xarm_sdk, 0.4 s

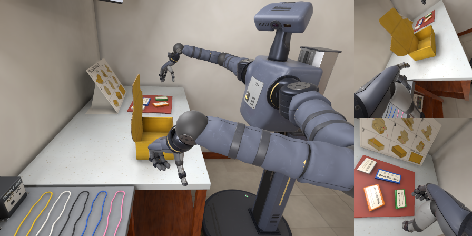R 486 -571 960, -16 9 -98, 87 -46 -19, 72, tips 15 3 124, 21 91 126, 4 90 125, -13 91 122, -27 93 108. L 480 337 936, 2 -3 -100, -54 84 -4, 96, tips 17 31 114, 25 -129 110, 5 -34 97, -9 -33 99, -20 -35 95. Base. Camera 488 813 1326, -5 -90 -43, -100 4 4
right.set_servo_cartesian([485.6, -571.1, 960.1, -169.3, -0.2, 62.2])
right.set_gripper_position(639)
right.move_thumb(14.9, 3.4, 124.3)
right.move_index(21.2, 90.8, 125.5)
right.move_middle(4.0, 90.2, 124.9)
right.move_ring(-12.6, 91.2, 121.8)
right.move_little(-27.5, 92.9, 107.9)
left.set_servo_cartesian([479.6, 336.8, 935.9, -177.9, -0.2, -147.1])
left.set_gripper_position(850)
left.move_thumb(17.0, 31.4, 113.7)
left.move_index(25.4, -129.4, 110.2)
left.move_middle(5.2, -34.1, 97.3)
left.move_ring(-9.5, -33.4, 99.2)
left.move_little(-19.8, -35.1, 95.1)
base.move(0.0, 0.0, 0.0)

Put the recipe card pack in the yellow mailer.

right.set_servo_cartesian([537.9, -548.7, 944.8, -173.2, -0.6, 70.8])
right.set_gripper_position(722)
right.move_thumb(14.9, -1.6, 124.3)
right.move_index(21.2, 94.8, 125.6)
right.move_middle(3.9, 95.2, 124.9)
right.move_ring(-12.6, 96.2, 121.8)
right.move_little(-27.5, 96.9, 105.9)
left.set_servo_cartesian([479.5, 336.9, 935.9, -177.9, -0.2, -147.1])
left.move_thumb(17.1, 31.2, 113.8)
left.move_index(26.9, -141.4, 99.5)
left.move_middle(5.4, -27.8, 85.7)
left.move_ring(-8.8, -25.9, 88.0)
left.move_little(-15.1, -28.4, 86.5)
base.move(0.1, 0.0, 0.0)
